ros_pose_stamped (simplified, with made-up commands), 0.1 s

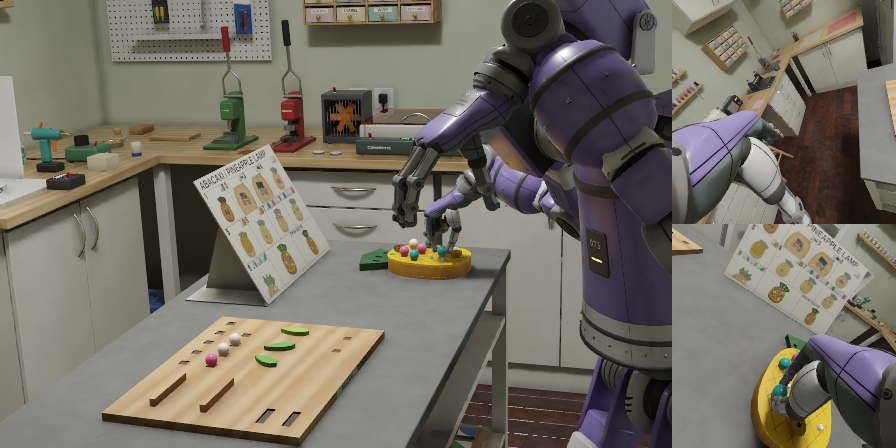R -36 -673 930, 0 1 -100, 69 -73 0, 7, tips 16 32 124, 16 62 125, 7 45 62, -10 43 56. L 427 234 1281, 0 0 -100, -100 0 0, 96, tips 15 12 123, 21 -106 124, 4 -106 125, -13 -107 122. Base. Camera 954 1235 1569, -35 -90 -26, -93 37 -4
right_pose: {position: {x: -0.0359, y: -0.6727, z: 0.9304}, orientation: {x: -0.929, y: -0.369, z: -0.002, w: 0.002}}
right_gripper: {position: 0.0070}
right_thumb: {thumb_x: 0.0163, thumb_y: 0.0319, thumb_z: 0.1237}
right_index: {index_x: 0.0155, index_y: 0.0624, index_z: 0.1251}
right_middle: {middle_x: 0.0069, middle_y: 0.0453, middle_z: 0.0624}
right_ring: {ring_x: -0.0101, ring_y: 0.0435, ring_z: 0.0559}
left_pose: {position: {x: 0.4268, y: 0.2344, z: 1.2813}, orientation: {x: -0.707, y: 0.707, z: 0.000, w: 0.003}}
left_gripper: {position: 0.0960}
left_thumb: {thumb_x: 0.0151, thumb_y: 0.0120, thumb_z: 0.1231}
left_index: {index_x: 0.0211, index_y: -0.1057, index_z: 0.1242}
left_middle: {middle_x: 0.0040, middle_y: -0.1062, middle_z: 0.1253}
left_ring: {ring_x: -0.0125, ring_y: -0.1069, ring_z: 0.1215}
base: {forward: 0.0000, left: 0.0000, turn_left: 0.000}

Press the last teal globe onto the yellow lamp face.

right_pose: {position: {x: -0.0364, y: -0.6731, z: 0.9289}, orientation: {x: -0.929, y: -0.369, z: -0.001, w: -0.005}}
right_gripper: {position: 0.0000}
right_thumb: {thumb_x: 0.0174, thumb_y: 0.0437, thumb_z: 0.1199}
right_index: {index_x: 0.0173, index_y: 0.0503, index_z: 0.1214}
right_middle: {middle_x: 0.0068, middle_y: 0.0453, middle_z: 0.0623}
right_ring: {ring_x: -0.0101, ring_y: 0.0432, ring_z: 0.0559}
base: {forward: 0.0000, left: 0.0001, turn_left: 0.000}
